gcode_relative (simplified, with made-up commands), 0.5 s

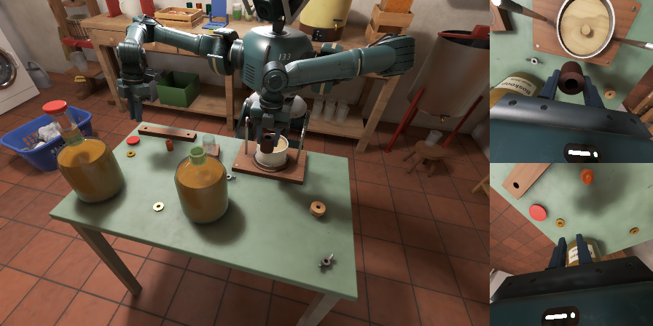R 464 -364 926, 24 -5 -97, 20 98 0, 20. L 411 105 927, 0 0 -100, -13 99 0, 42. Base. Camera 995 253 1400, -68 -26 -69, -37 93 2

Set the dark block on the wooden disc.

T2 G91 G1 X-70.6 Y-0.8 Z-4.0 A-0.3 B0.1 C4.6 S32.5
